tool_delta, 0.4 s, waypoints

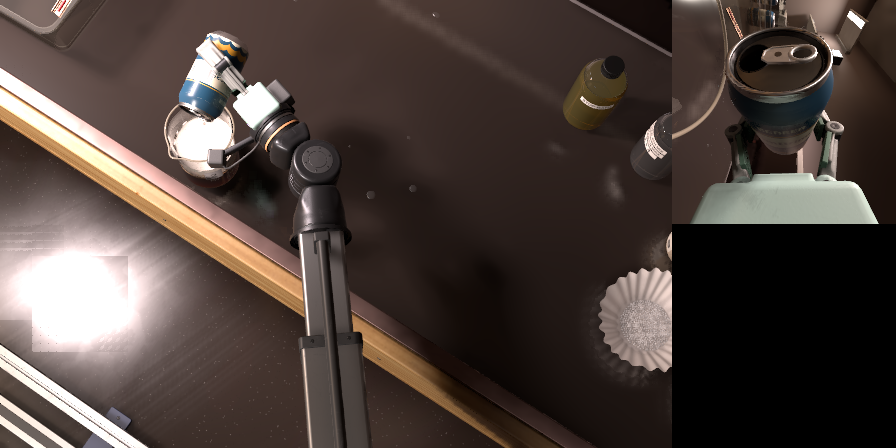R -166 1214 610, -64 2 77, -15 -98 -9, 64. Camera 1412, 1 96 29, 100 -1 0

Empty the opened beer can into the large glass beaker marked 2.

R490485507517504536498
